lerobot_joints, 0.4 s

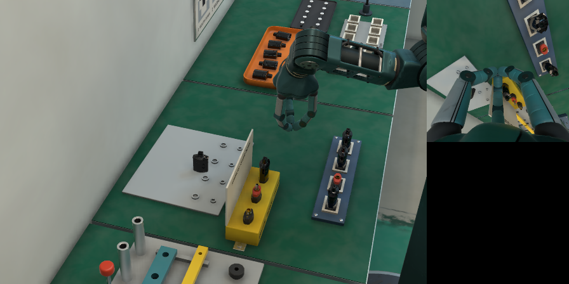R joints -71 -5 114 -41 -102 -106, 235 232 123, 0 0 -100, -96 26 0, 3, tips 0 -10 152, 8 4 153, -9 5 152. Torso joints 808. Base. Camera -737 895 979, 71 -34 -62, -43 -90 0
{"j1.pos": -70.9, "j2.pos": -4.8, "j3.pos": 114.4, "j4.pos": -41.1, "j5.pos": -102.4, "j6.pos": -105.6, "grip.pos": 2, "thumb_x.pos": 0.0, "thumb_y.pos": -9.7, "thumb_z.pos": 152.2, "index_x.pos": 7.7, "index_y.pos": 4.5, "index_z.pos": 152.6, "middle_x.pos": -9.1, "middle_y.pos": 5.3, "middle_z.pos": 152.3, "t1.pos": 807.7, "forward.pos": 0.0, "left.pos": 0.0, "turn_left.pos": 0.0}

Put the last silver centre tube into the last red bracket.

{"j1.pos": -87.2, "j2.pos": -15.4, "j3.pos": 117.6, "j4.pos": -41.0, "j5.pos": -107.3, "j6.pos": -88.5, "grip.pos": 0, "thumb_x.pos": 0.0, "thumb_y.pos": -8.4, "thumb_z.pos": 151.4, "index_x.pos": 4.2, "index_y.pos": 2.7, "index_z.pos": 150.7, "middle_x.pos": -5.3, "middle_y.pos": 3.4, "middle_z.pos": 150.6, "t1.pos": 807.7, "forward.pos": 0.1, "left.pos": 0.0, "turn_left.pos": 0.0}
